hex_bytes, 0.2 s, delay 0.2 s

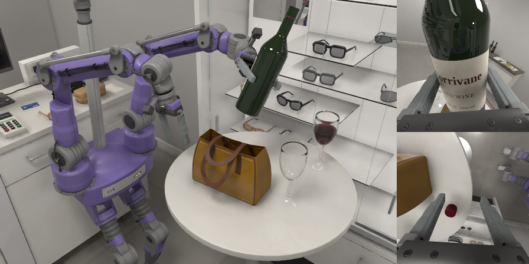R -86 620 972, 18 98 2, -77 13 63, 66. L 164 403 898, 20 8 -98, -89 -40 -22, 71. Camera 1803, -2 53 85, 100 3 0

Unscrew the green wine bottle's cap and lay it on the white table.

96963B80F9116F88180007BF88D88B7DA7E774D3BC
